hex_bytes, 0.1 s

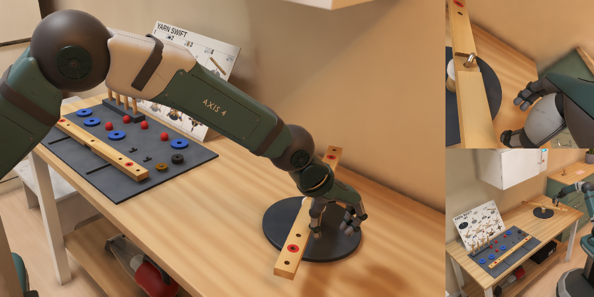R 217 559 671, 0 100 0, 96 0 28, 46, tips 15 16 124, 23 77 125, 6 78 125. Base. Camera 655, 1 49 87, 100 -1 0

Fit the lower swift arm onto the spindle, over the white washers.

84A7718067F97FC7F2857800800800800800800800800800800800800
